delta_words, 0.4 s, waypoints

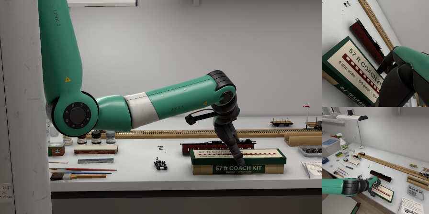R 217 428 1211, 41 91 2, -2 -2 100, 64, tips 21 0 153, 21 115 154, 9 54 89. Camera 480, 0 23 97, 100 1 0

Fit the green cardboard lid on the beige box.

R left 8 up 42 open 12t501489500i501509500m500500504
